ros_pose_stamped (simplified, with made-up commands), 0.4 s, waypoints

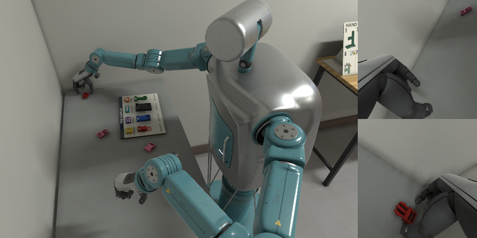R 654 -573 25, 0 0 -100, 97 -24 0, 32, tips 15 14 125, 15 79 126, 7 44 74. L 498 178 153, 0 0 -100, -86 51 0, 25, tips 15 -19 124, 15 -75 126, 7 -43 74. Base. Camera 488 613 852, -21 -71 -67, -97 26 2
right_pose: {position: {x: 0.6536, y: -0.5729, z: 0.0255}, orientation: {x: -0.787, y: -0.617, z: 0.001, w: 0.002}}
right_gripper: {position: 0.0324}
right_thumb: {thumb_x: 0.0153, thumb_y: 0.0139, thumb_z: 0.1246}
right_index: {index_x: 0.0151, index_y: 0.0791, index_z: 0.1258}
right_middle: {middle_x: 0.0065, middle_y: 0.0436, middle_z: 0.0742}
left_pose: {position: {x: 0.4975, y: 0.1783, z: 0.1534}, orientation: {x: 0.496, y: -0.868, z: 0.000, w: 0.002}}
left_gripper: {position: 0.0253}
left_thumb: {thumb_x: 0.0147, thumb_y: -0.0188, thumb_z: 0.1241}
left_index: {index_x: 0.0146, index_y: -0.0749, index_z: 0.1256}
left_middle: {middle_x: 0.0065, middle_y: -0.0433, middle_z: 0.0738}
base: {forward: 0.0000, left: 0.0000, turn_left: 0.000}

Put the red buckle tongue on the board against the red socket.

right_pose: {position: {x: 0.6534, y: -0.5729, z: 0.0159}, orientation: {x: -0.787, y: -0.617, z: 0.001, w: 0.002}}
right_gripper: {position: 0.0255}
right_thumb: {thumb_x: 0.0152, thumb_y: 0.0181, thumb_z: 0.1243}
right_index: {index_x: 0.0151, index_y: 0.0723, index_z: 0.1253}
right_middle: {middle_x: 0.0055, middle_y: 0.0436, middle_z: 0.0742}
left_pose: {position: {x: 0.4976, y: 0.1782, z: 0.1534}, orientation: {x: 0.496, y: -0.868, z: 0.000, w: 0.002}}
left_gripper: {position: 0.0251}
left_thumb: {thumb_x: 0.0148, thumb_y: -0.0185, thumb_z: 0.1241}
left_index: {index_x: 0.0145, index_y: -0.0748, index_z: 0.1256}
left_middle: {middle_x: 0.0065, middle_y: -0.0437, middle_z: 0.0732}
